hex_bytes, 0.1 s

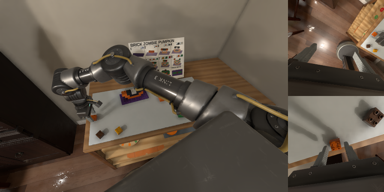R -303 573 328, 0 100 0, 11 0 -99, 48. L -573 242 105, 0 100 0, 87 0 50, 110. Base. Head -30 50. Camera 617, 0 77 64, 100 0 0

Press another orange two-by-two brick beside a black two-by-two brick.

80380783A80080080090E800800800800800800000800800800800800
